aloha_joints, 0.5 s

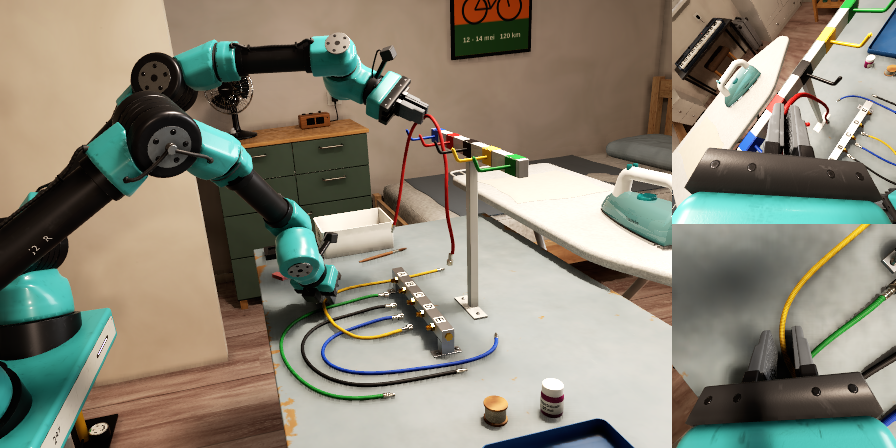R joints -26 60 90 29 9 114, 657 138 821, 30 54 -79, 87 -49 0, 22. L joints -13 46 51 19 32 100, 887 108 1213, 73 -53 -44, -68 -51 -53, 5. Camera 568 -961 1370, 11 94 -33, 98 -15 -9
[-0.228, 0.802, 0.889, 0.334, 0.550, 1.749, 0.06, -0.459, 1.053, 1.567, 0.512, 0.157, 1.987, 0.23]

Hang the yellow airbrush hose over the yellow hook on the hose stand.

[-0.209, 0.852, 0.858, 0.352, 0.543, 1.733, 0.17, -0.457, 1.056, 1.564, 0.521, 0.159, 1.972, 0.00]
